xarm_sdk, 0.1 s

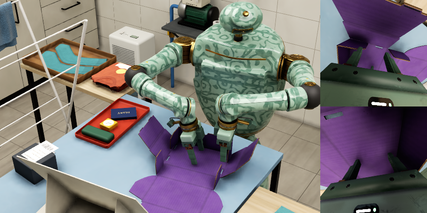R 522 -20 18, -1 26 -97, -100 -5 0, 80. L 544 95 76, -2 -1 -100, 100 5 -2, 63. Base. Camera 1925 470 1186, -77 -35 -54, -40 92 -2
right.set_servo_cartesian([522.2, -20.3, 17.7, 180.0, 14.9, -87.2])
right.set_gripper_position(617)
left.set_servo_cartesian([544.2, 95.5, 76.4, -179.1, 0.6, 92.7])
left.set_gripper_position(489)
base.move(0.0, 0.0, 0.0)

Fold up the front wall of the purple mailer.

right.set_servo_cartesian([517.7, -20.1, 59.3, 180.1, 18.7, -87.2])
right.set_gripper_position(618)
left.set_servo_cartesian([544.2, 95.5, 68.3, -179.9, 0.5, 92.6])
left.set_gripper_position(495)
base.move(-0.1, 0.0, 0.0)
